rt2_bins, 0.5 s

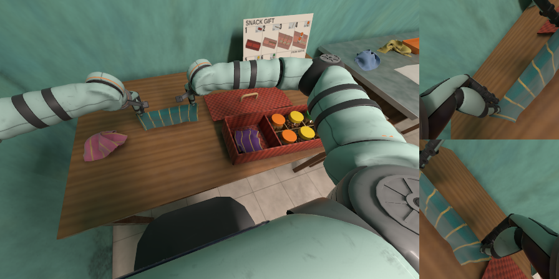R 559 -92 122, 0 0 -100, 99 10 0, 0, tips 10 31 105, 15 41 105, 3 42 106. L 559 109 124, 0 0 -100, -99 11 0, 0, tips 14 -30 106, 20 -41 105, 4 -41 106. Base. Head -17 52. Camera 135 -22 542, 48 -18 -86, -29 -96 4

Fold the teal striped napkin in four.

0 108 128 111 128 128 128 255 128 128 128 128 128 128 128 128 128 107 128 111 128 128 128 255 128 128 128 128 128 128 128 128 128 128 128 128 128 128
